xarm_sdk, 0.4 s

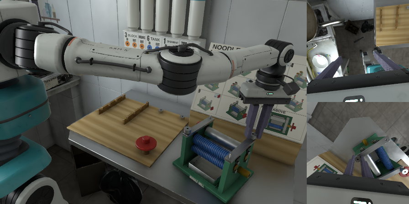R 395 -705 172, 0 0 -100, -50 87 0, 22. L 331 230 406, 0 0 -100, 0 -100 0, 128. Base. Camera -250 -695 578, 77 42 -47, 49 -87 2
right.set_servo_cartesian([394.7, -705.4, 171.7, -179.8, -0.2, -150.2])
right.set_gripper_position(148)
left.set_servo_cartesian([330.8, 229.9, 406.3, 180.0, 0.0, 0.1])
left.set_gripper_position(850)
base.move(0.0, 0.0, 0.0)

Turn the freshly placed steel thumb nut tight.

right.set_servo_cartesian([394.7, -704.1, 171.7, -180.1, 0.2, -186.4])
right.set_gripper_position(82)
left.set_servo_cartesian([330.7, 230.1, 406.3, 180.0, 0.0, 0.1])
